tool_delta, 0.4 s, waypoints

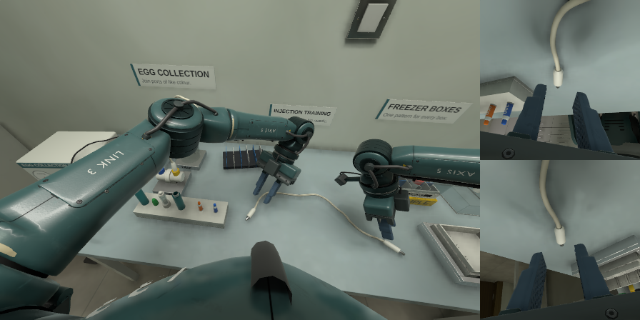R 371 417 190, 44 82 -36, 63 1 78, 33. L 65 420 289, -42 81 -41, 70 0 -72, 31. Base. Camera 482, 0 69 72, 100 0 0

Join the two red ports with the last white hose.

R499501513502500503494 L498500513 B501501500
